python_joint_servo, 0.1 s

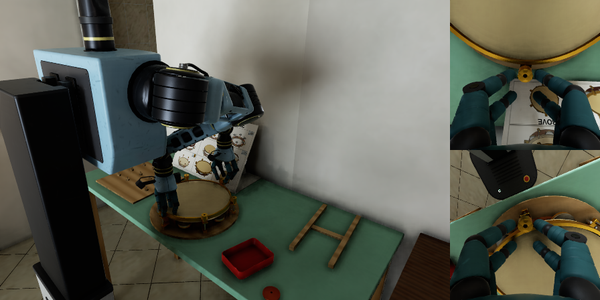R joints 78 -8 -125 100 -110 61 -132, 237 70 80, 0 0 -100, 36 93 0, 24, tips 19 -20 131, 19 20 131, -19 20 131, -19 -21 131. L joints 57 11 -76 55 -120 76 135, 536 80 81, 0 -1 -100, -4 100 -1, 25, tips 18 20 131, 19 -21 131, -19 -20 131, -19 20 131. Torso joints 862. Base. Camera -268 -658 651, 68 62 -38, 67 -74 0
right.servo_j([1.362, -0.147, -2.181, 1.743, -1.919, 1.059, -2.301])
right.gripper.move(0.024)
right.move_thumb(0.019, -0.020, 0.131)
right.move_index(0.019, 0.020, 0.131)
right.move_middle(-0.019, 0.020, 0.131)
right.move_ring(-0.019, -0.021, 0.131)
left.servo_j([0.993, 0.200, -1.330, 0.962, -2.102, 1.334, 2.365])
left.gripper.move(0.025)
left.move_thumb(0.018, 0.020, 0.131)
left.move_index(0.019, -0.021, 0.131)
left.move_middle(-0.019, -0.020, 0.131)
left.move_ring(-0.019, 0.020, 0.131)
torso.move(0.862)
base.move(0.000, 0.000, 0.000)

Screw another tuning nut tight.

right.servo_j([1.360, -0.147, -2.181, 1.740, -1.918, 1.060, -2.295])
right.gripper.move(0.014)
right.move_thumb(0.019, -0.015, 0.131)
right.move_index(0.019, 0.015, 0.131)
right.move_middle(-0.019, 0.015, 0.131)
right.move_ring(-0.019, -0.016, 0.131)
left.servo_j([0.994, 0.198, -1.330, 0.959, -2.099, 1.334, 2.353])
left.gripper.move(0.015)
left.move_thumb(0.018, 0.015, 0.131)
left.move_index(0.019, -0.016, 0.131)
left.move_middle(-0.019, -0.015, 0.131)
left.move_ring(-0.019, 0.015, 0.131)
